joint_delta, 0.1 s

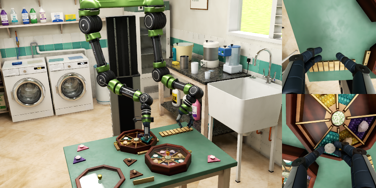R joints -45 9 70 -38 -62 -110, 453 69 890, -1 0 -100, -98 21 1, 23, tips 0 -20 145, 12 21 146, -12 20 146. L joints 28 2 85 37 -104 68, 430 331 923, 0 -1 -100, 3 -100 1, 36, tips 0 27 146, 12 -26 147, -12 -26 146. Torso joints 834. Base. Camera 2063 -218 1747, -93 15 -33, 17 98 -4

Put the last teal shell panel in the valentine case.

R497504479491518513485t500504499i500496499m500497499 L500500500500500500501t500499500i500500500m500499500 B500500500
